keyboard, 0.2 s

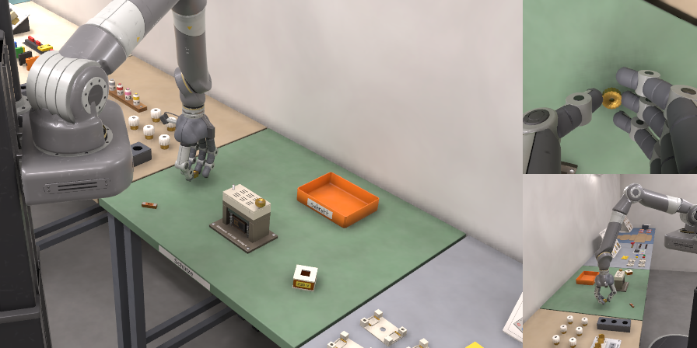R -144 1078 1780, 0 100 0, 47 0 88, 21, tips 0 -21 176, 30 15 176, 0 23 179, -30 16 177. Base. Camera 1123, 2 52 85, 100 -4 0

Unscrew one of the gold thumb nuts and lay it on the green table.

> a1 f9 x15
